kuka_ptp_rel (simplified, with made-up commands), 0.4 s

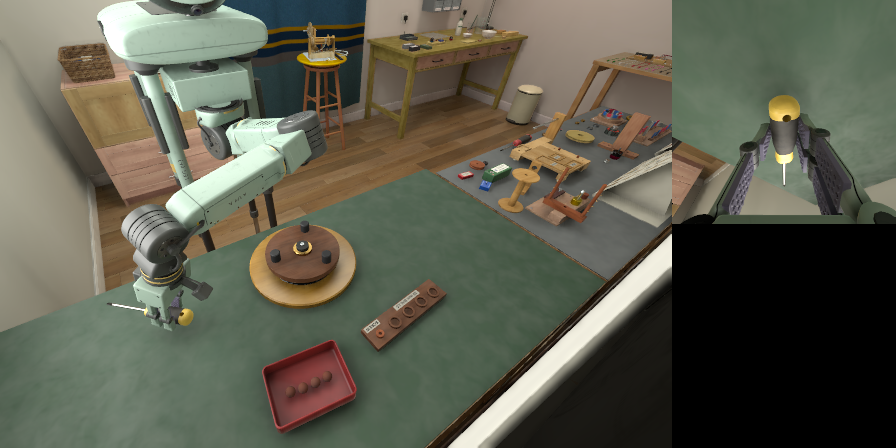R joints -20 109 93 93 57 79 -115, 652 -298 60, -19 -20 -96, 70 -72 1, 32. Torso joints 594. Base. Camera 1122 -218 619, -61 43 -67, 56 83 2

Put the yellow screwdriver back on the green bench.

PTP_REL {A1 0.70, A2 -1.78, A3 2.48, A4 1.39, A5 2.70, A6 -3.00, A7 -2.75}
GRIP(0.0)
